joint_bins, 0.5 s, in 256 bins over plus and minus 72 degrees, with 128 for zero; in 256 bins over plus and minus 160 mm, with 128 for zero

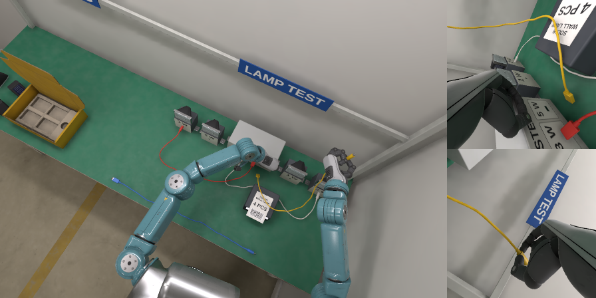R joints 142 19 -86 58 66 -50 -43, 806 -148 439, 87 -42 -27, 44 90 0, 1, tips 18 35 106, 19 58 108, 7 45 63. L joints 112 12 -73 46 93 -62 -59, 774 55 99, 40 6 -91, -14 99 0, 0, tips 19 -40 103, 19 -53 104, 6 -45 62. Torso joints 86. Base. Camera 295 53 1289, 33 15 -93, 57 -82 6

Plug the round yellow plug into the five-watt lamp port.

128 127 128 127 128 128 128 0 128 128 128 128 128 128 128 128 128 128 128 128 127 128 128 128 0 128 125 128 128 131 128 128 128 128 128 128 128 128
